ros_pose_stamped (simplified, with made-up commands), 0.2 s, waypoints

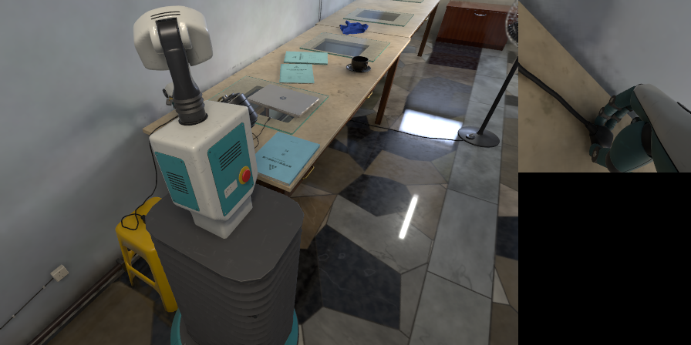R 654 -551 799, -3 -31 -95, 99 -11 0, 24, tips 15 27 124, 24 65 125, 6 68 125, -10 40 66, -21 39 59. Base. Camera -428 447 1579, 41 -64 -65, -85 -52 -2
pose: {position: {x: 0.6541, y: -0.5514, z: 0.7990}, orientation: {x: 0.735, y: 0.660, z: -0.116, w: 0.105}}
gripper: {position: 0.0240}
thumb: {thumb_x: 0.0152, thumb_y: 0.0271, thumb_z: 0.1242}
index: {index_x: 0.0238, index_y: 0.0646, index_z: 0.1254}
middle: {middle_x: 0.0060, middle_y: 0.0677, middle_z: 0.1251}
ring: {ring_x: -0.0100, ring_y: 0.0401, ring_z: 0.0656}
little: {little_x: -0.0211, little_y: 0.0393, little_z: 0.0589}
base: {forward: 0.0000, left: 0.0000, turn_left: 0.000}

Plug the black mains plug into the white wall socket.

pose: {position: {x: 0.6544, y: -0.5513, z: 0.7993}, orientation: {x: 0.731, y: 0.664, z: -0.113, w: 0.104}}
gripper: {position: 0.0090}
thumb: {thumb_x: 0.0169, thumb_y: 0.0483, thumb_z: 0.1177}
index: {index_x: 0.0218, index_y: 0.0551, index_z: 0.1224}
middle: {middle_x: 0.0059, middle_y: 0.0583, middle_z: 0.1222}
ring: {ring_x: -0.0100, ring_y: 0.0399, ring_z: 0.0630}
little: {little_x: -0.0201, little_y: 0.0393, little_z: 0.0559}
base: {forward: 0.0004, left: 0.0001, turn_left: 0.000}
